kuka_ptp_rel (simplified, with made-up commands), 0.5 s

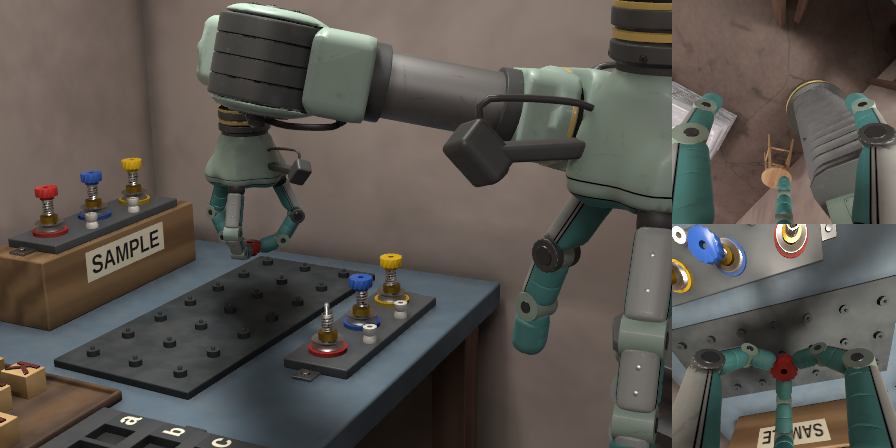R joints 105 25 89 98 47 100 46, 233 -650 96, 0 -1 -100, 95 -32 1, 21, tips 0 -18 131, 16 9 131, -16 9 131. L joints 116 25 -86 98 -108 126 -58, 444 87 258, 0 0 -100, 0 -100 0, 142, tips 0 82 147, 71 -41 147, -71 -41 147. Torso joints 253. Base. Camera 826 362 468, -56 -78 -28, -81 59 -2

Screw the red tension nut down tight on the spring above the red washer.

R: PTP_REL {A1 2.15, A2 -11.80, A3 1.88, A4 21.81, A5 3.76, A6 -6.60, A7 -16.02}
R: GRIP(6.1)
L: PTP_REL {A1 0.07, A2 -0.14, A3 0.01, A4 -0.07, A5 0.01, A6 0.05, A7 0.04}
